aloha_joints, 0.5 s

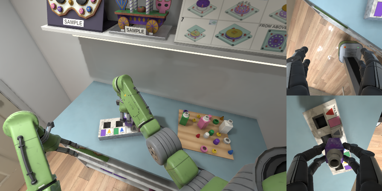R joints -23 15 62 32 125 141 -12, 557 0 150, -1 -1 -100, -94 34 0, 38, tips 18 -26 146, 18 28 146, -18 27 146, -18 -27 146. L joints 23 -39 95 61 72 -162 139, 396 334 166, 0 0 -100, 0 -100 0, 126, tips 18 74 147, 18 -74 147, -18 -74 147, -18 74 147. Torso joints 787. Base. Head -10 45. Camera 114 -13 766, 70 -12 -71, -17 -99 0
[0.407, -0.680, 1.661, 1.071, 1.257, -2.822, 2.421, 1.00, 0.018, 0.074, 0.147, 0.018, -0.074, 0.147, -0.018, -0.074, 0.147, -0.018, 0.074, 0.147, -0.395, 0.264, 1.079, 0.559, 2.180, 2.461, -0.210, 0.30, 0.018, -0.026, 0.146, 0.018, 0.028, 0.146, -0.018, 0.027, 0.146, -0.018, -0.027, 0.146, 0.787, 0.000, 0.000, 0.000, -0.173, 0.784]

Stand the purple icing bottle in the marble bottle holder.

[0.409, -0.683, 1.664, 1.072, 1.259, -2.822, 2.421, 1.00, 0.018, 0.074, 0.147, 0.018, -0.074, 0.147, -0.018, -0.074, 0.147, -0.018, 0.074, 0.147, -0.553, 0.742, 0.609, 0.428, 2.353, 2.216, -0.134, 0.18, 0.018, -0.015, 0.142, 0.018, 0.012, 0.142, -0.018, 0.011, 0.141, -0.018, -0.012, 0.142, 0.787, 0.000, 0.000, 0.000, -0.173, 0.784]
